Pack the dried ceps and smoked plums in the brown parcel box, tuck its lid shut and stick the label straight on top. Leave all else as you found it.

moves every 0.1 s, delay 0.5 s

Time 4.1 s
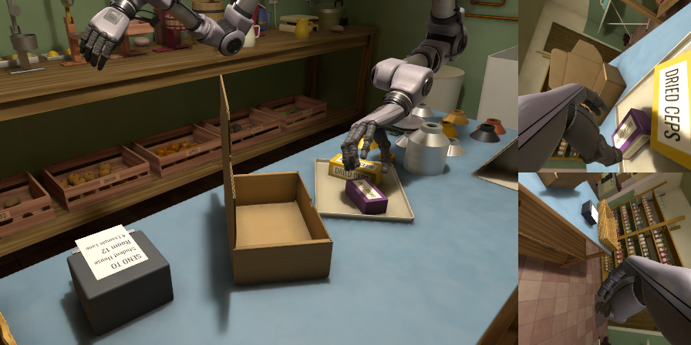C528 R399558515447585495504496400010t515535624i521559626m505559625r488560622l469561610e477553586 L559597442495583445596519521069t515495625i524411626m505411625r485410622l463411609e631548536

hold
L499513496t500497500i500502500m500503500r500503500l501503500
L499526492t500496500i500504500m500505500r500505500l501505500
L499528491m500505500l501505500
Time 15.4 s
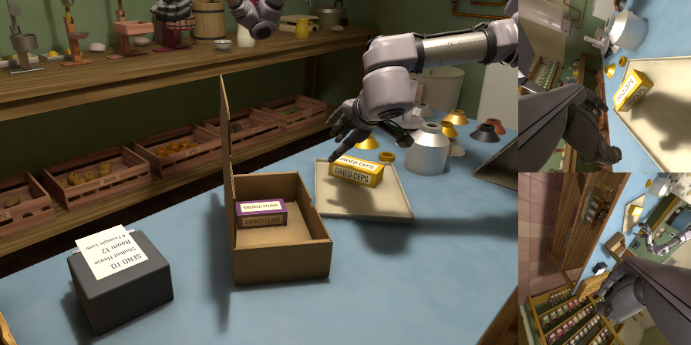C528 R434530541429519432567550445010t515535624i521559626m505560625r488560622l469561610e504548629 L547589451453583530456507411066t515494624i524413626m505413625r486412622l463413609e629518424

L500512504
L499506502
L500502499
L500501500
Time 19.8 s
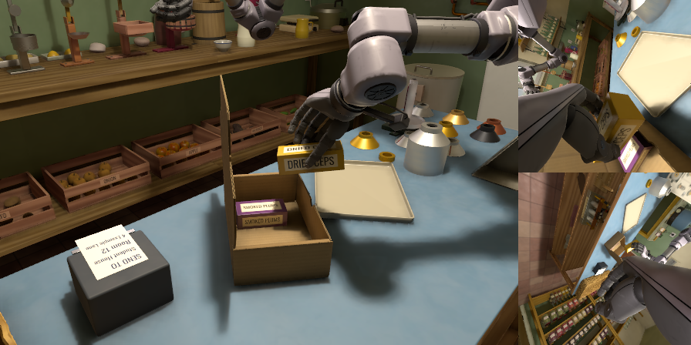C528 R434530541429519432567550444010t515535624i521559626m505560625r488560622l469561610e504548629 L523579419452588504493501400052t515490625i523424625m505422626r487427622l467428609e615523421

L490518496
L495512499
L498506500
hold
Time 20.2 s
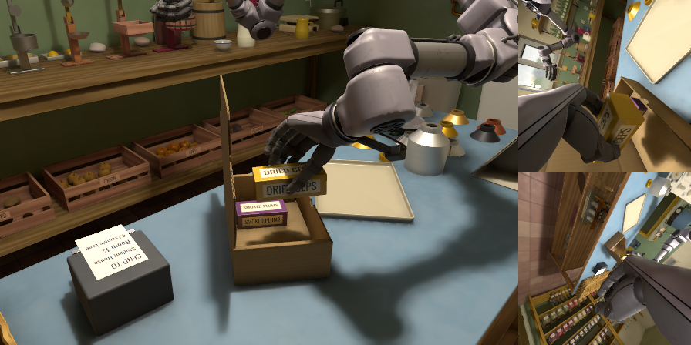C528 R434530541429519432567550444010t515535624i521559626m505560625r488560622l469561610e505548629 L512582401445583502510509401052t515490625i523424625m505422626r487427622l467428609e602532423

hold
L500500500
hold
hold
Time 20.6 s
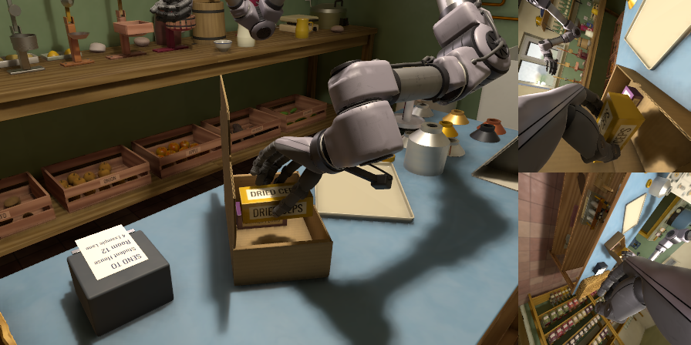C528 R434530541429519432567550444010t515535624i521559626m505560625r488560622l469561610e504548629 L507589399443582503512511401052t515490625i523424625m505422626r487427622l467428609e592537426

L497511500
L494523501
L493530502
L497529501
L499526500
L500524500
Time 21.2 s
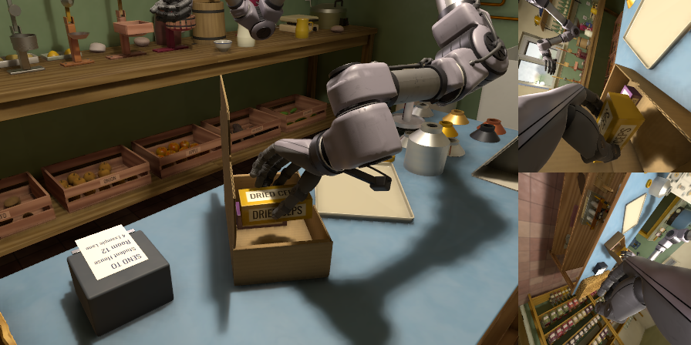C528 R434530541429519432567550444010t515535624i521559626m505560625r488560622l469561610e504548629 L507590399443582502512511401052t515490625i523424625m505422626r487427622l467428609e592538426

L500518500
L500513500
L500507500
hold
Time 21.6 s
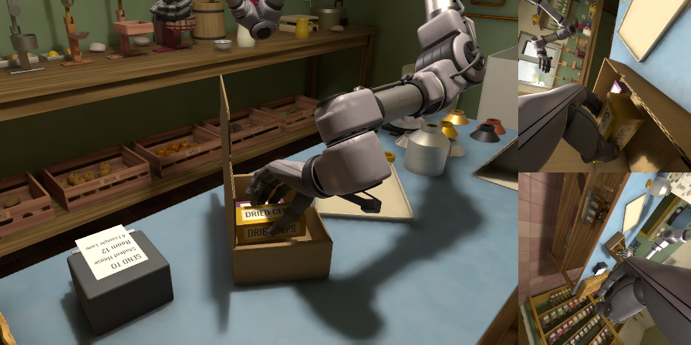C528 R434530541429519432567550444010t515535624i521559626m505560625r488560622l469561610e504548629 L505601399443582502512511401052t515490625i523424625m505422626r487427622l467428609e584542430

hold
hold
Lt501497500i500501500r500501500
Lt500499500i500500501m500501500r500501500
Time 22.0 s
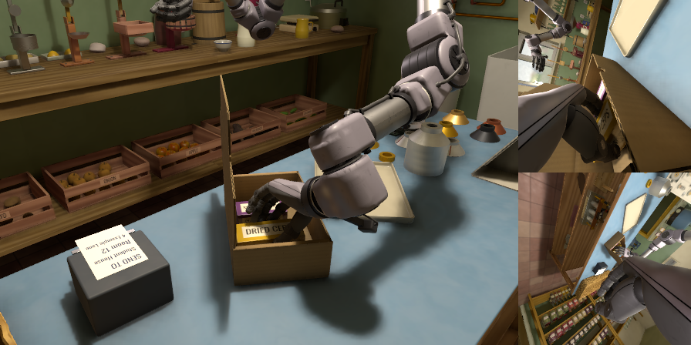C528 R434530541429519432567550444010t515535624i521559626m505560625r488560622l469561610e504548629 L505609399443582502512511401052t515490625i523424625m505422626r487427622l467428609e579543431

Lt500501500i500499500m500499500r500499500l500499500
hold
Lt500501500i500499499m500498500r500498500l500498500
Lt500502500i500499500m500498500r500498500l500498500
Lt500505500i501495500m500495500r499493500l499495500
Lt500506500i501490500m500491500r499487500l498492500
Lt500504500m500493500r499486500l497487500
Lt500501500r499491500l498492501
Lt500499500r500497500
Ll500498500
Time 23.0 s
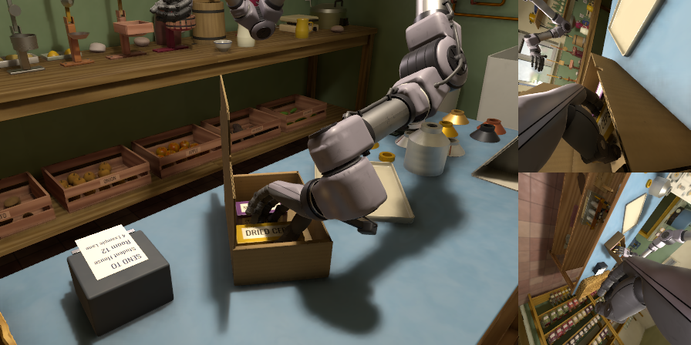C528 R434530541429519432567550444010t515535624i521559626m505560625r488560622l469561610e504548629 L505610399443582502512511401055t515491625i523422625m505420626r487426622l466426609e579543431

L500492499
L500478499t500499500
L501463501
L501453505502500502500
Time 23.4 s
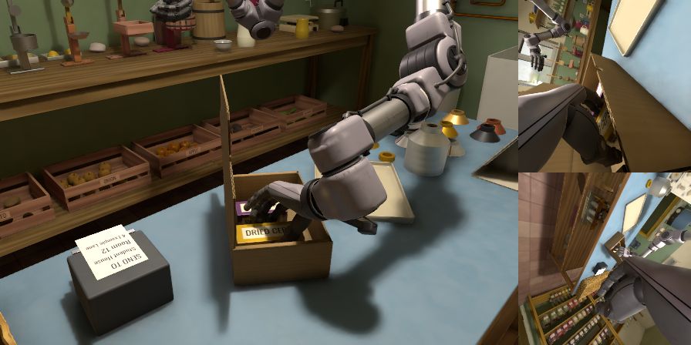C528 R434530541429519432567550444010t515535624i521559626m505560625r488560622l469561610e504548629 L505610399443582502512511401069t515496625i524412625m505412626r486412622l464413610e579543431

L502457518506501504500
L504471536512503507500
L503483547516504507500
L499490546515506503500
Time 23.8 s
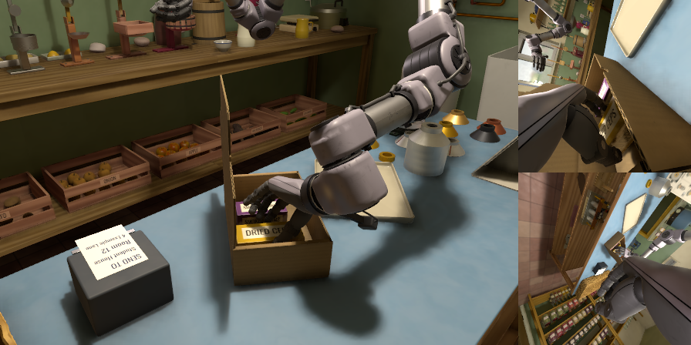C528 R434530541429519432567550444010t515535624i521559626m505560625r488560622l469561610e504548629 L505606399443582502512511401068t515495625i524412625m505412626r485411622l464413610e581542431

L494492542512508499500
L490495537509509496500
L489497530506508494500
L488498524504507493500
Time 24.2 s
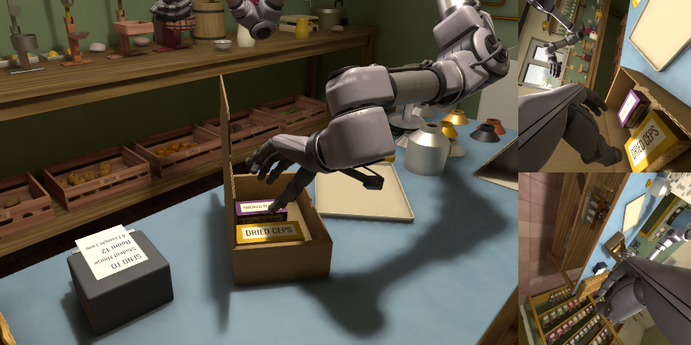C528 R434530541429519432567550444010t515535624i521559626m505560625r488560622l469561610e504548629 L506589407440579510509519402068t515495625i524412625m505412626r485411622l464413610e595539427

L491498516502505495500
hold
L500500501500501499500
hold
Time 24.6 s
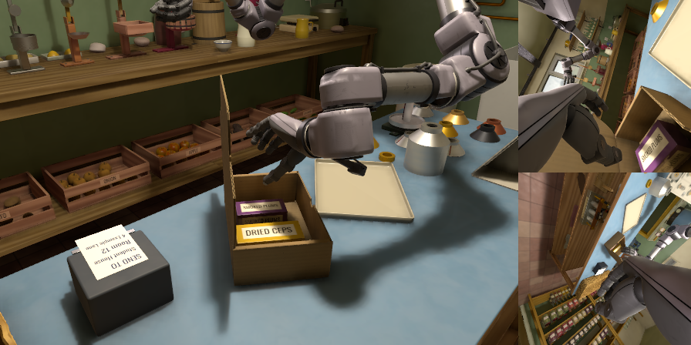C528 R434530541429519432567550444010t515535624i521559626m505560625r488560622l469561610e504548629 L504585426442576529500536407068t515495625i524412625m505412626r485411622l464413610e595543431

hold
B501500503
B505500511
B510500522
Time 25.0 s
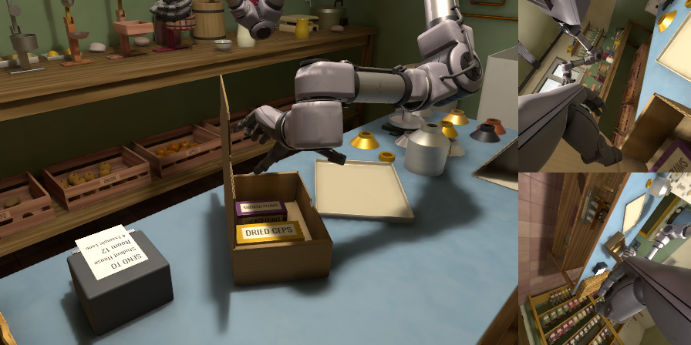C528 R434530541429519432567550444010t515535624i521559626m505560625r488560622l469561610e504548629 L501584433450579536496539408068t515495625i524412625m505412626r485411622l464413610e588546435

B515501535
B519501545
B523501555
B527501564
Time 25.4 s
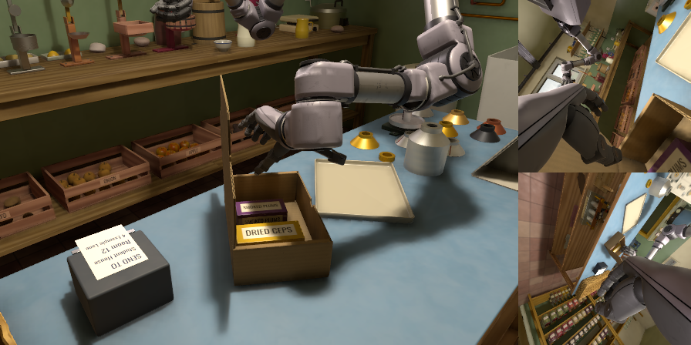C528 R434530540429519432567550445010t515535624i521559626m505560625r488560622l469561610e504548629 L501584433450579536496539408068t515495625i524412625m505412626r485411622l464413610e588546435

B530502571
B532503574
B534503579
B533502578
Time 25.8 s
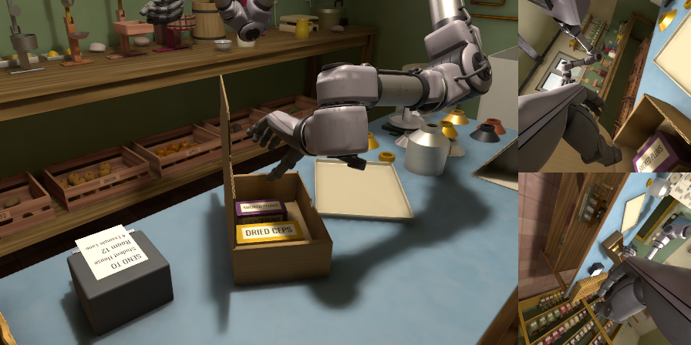C528 R430530524436519426572550451010t515535624i521559626m505560625r488560622l469561610e491548619 L507584424447579531505539408068t515495625i524412625m505412626r485411622l464413610e593546434

B533502579
B532503575
L500500500 B530503571
B527502564
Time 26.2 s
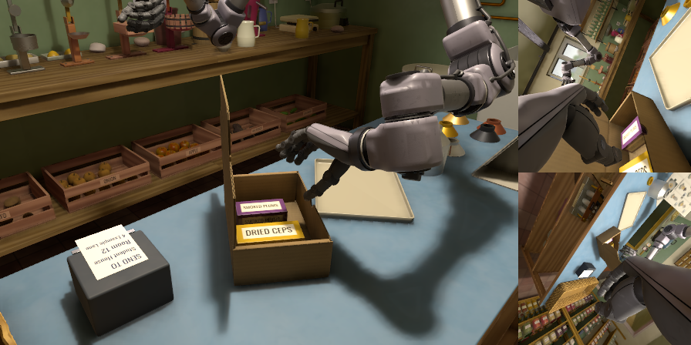C528 R426530489453519414580550467010t515535624i521559626m505560625r488560622l469561610e467548594 L522584407442579519524539411068t515495625i524412625m505412626r485411622l464413610e605546434

B524501556
B521501548
B516501537
B510500525
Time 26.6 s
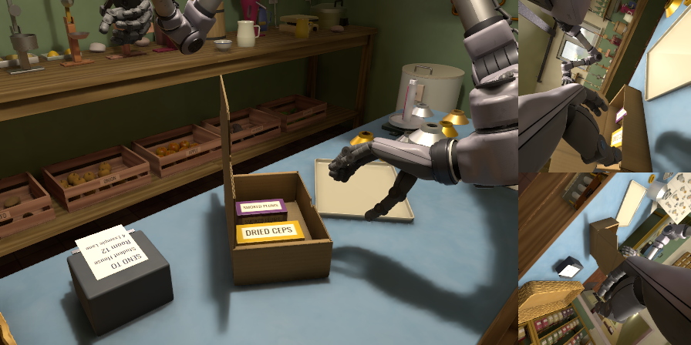C528 R430530449474519406586550486010t515535624i521559626m505560625r488560622l469561610e446548561 L543584391439579505543539419068t515495625i524412625m505412626r485411622l464413610e617546437

B505500512
hold
hold
hold
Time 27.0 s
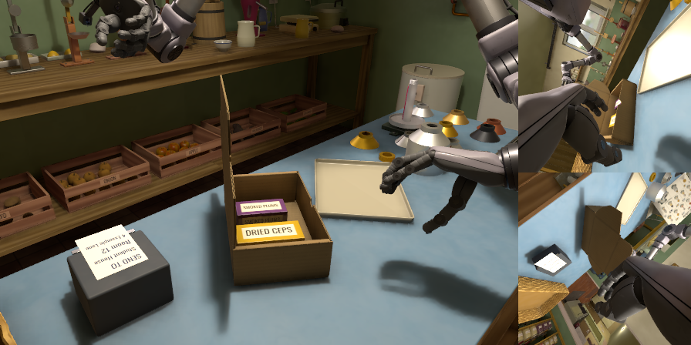C528 R440530421490519402587550501010t515535624i521559626m505560625r488560622l469561610e436548534 L561584383439579495557539428068t515495625i524412625m505412626r485411622l464413610e626546441

hold
hold
R505513507500500498500 L493502499501500500500
R510528515501501497500 L485504499503500499500
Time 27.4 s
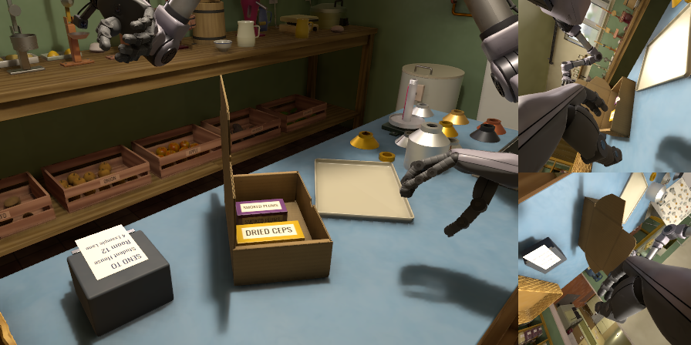C528 R443530413495519402587550505010t515535624i521559626m505560625r488560622l469561610e434548526 L566584381439579492560539430068t515495625i524412625m505412626r485411622l464413610e628546442

R513541523502501495500 L478506499504501499500
R515546525502501494500 L475507497504501498500
R516549528503501493500 L472508497505501498500
R517549530505501491500 L470508497505501498500
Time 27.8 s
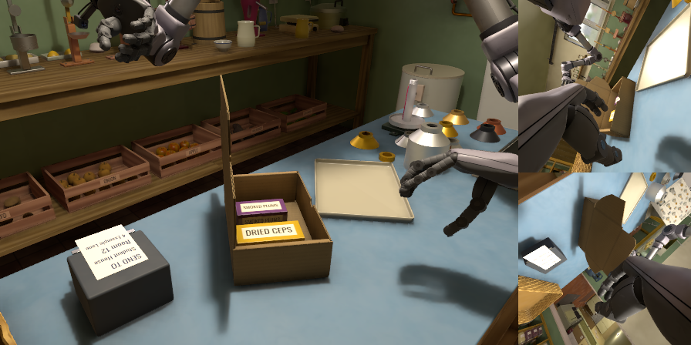C528 R443530414495519402587549505010t515535624i521559626m505560625r488560622l469561610e434548526 L566584381439579492560539430068t515495625i524412625m505412626r485411622l464413610e628546442

R516548531507501490500 L468508497505501498500
R515547531507501489500 L467509497505500498500
R516548531508502487500 L468509496506500498500
R516548531509503485500 L469509496505501498500
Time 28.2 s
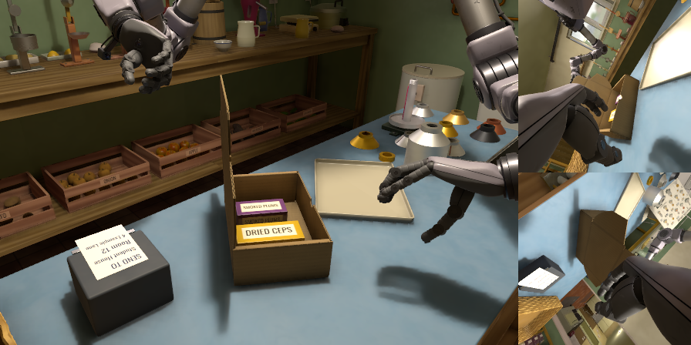C528 R449548423495522403590543505010t515535624i521559626m505560625r488560622l469561610e439549541 L556587380441580497560542432068t515495625i524412625m505412626r485411622l464413610e618550440

R517547529510504484500 L471508496505501498500
R519546528511505483500 L473507497504500498500
R525545525511506481500 L475506498504500498500
R530543522510507479500 L476506498504501499500
